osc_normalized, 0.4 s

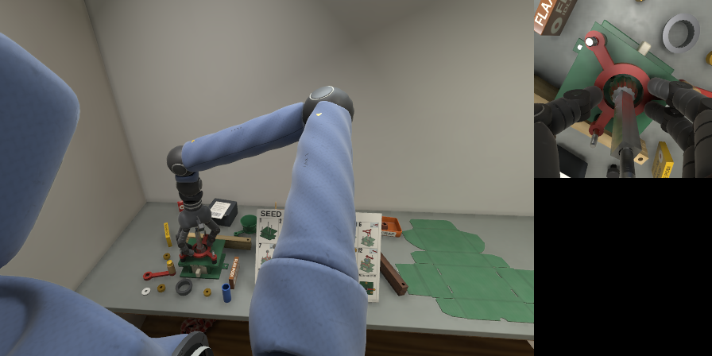R 621 133 113, -1 1 -100, -60 80 1, 50, tips 0 -35 176, 15 37 178, -15 37 178. Base. Camera 10 -239 798, 84 16 -51, 19 -98 -1

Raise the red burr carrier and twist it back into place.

[0.000, 0.000, 0.000, 0.000, 0.000, 0.000, 0.14, 0.000, -0.016, -0.001, 0.000, 0.006, -0.001, 0.000, 0.006, -0.001, 0.000, 0.000, 0.000]
